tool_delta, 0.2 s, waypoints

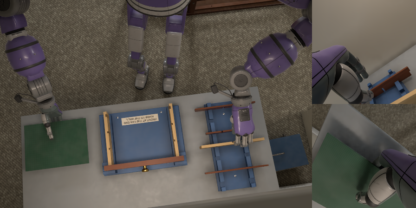R -409 1156 136, 12 27 -95, -4 96 27, 16, tips 15 31 124, 21 62 125, 4 63 125, -12 63 122. L 276 1030 117, 8 93 -36, -12 37 92, 27, tips 15 -26 124, 21 -68 125, 4 -68 125, -12 -68 121. Base. Camera 1193, 0 98 22, 100 0 0

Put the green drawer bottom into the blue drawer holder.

R500500500500500500499t500501500i500499500m500499500r500498500 L500500500500500500501t500500500i500500500m500500500r500500500 B500500500
